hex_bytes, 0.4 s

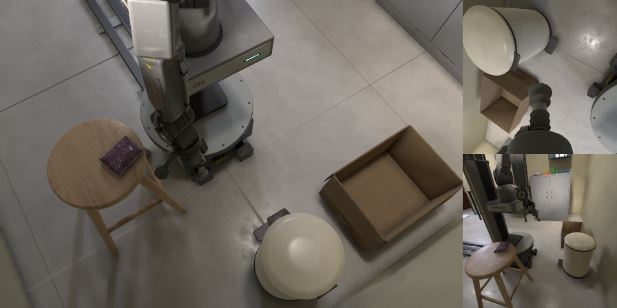R -71 882 311, 29 90 -33, -85 40 34, 40. Camera 1472, 0 92 38, 100 0 0

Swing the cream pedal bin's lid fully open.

6656F7B4AB877F880D000
